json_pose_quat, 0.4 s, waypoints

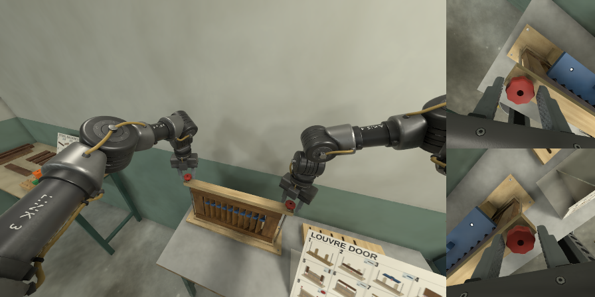R 465 -309 329, 0 0 -100, -81 -58 0, 46. L 660 103 331, 0 0 -100, -7 -100 0, 47. Base. Camera 138 -10 836, 82 -9 -56, -11 -99 0
{"right": {"position": [0.465, -0.309, 0.329], "rotation": [0.000, -0.890, 0.456, 0.000], "gripper": 0.046}, "left": {"position": [0.660, 0.103, 0.331], "rotation": [0.001, 0.999, -0.036, 0.000], "gripper": 0.047}, "base": [0.000, 0.000, 0.000]}

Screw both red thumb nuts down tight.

{"right": {"gripper": 0.006}, "left": {"position": [0.661, 0.103, 0.330], "gripper": 0.006}}
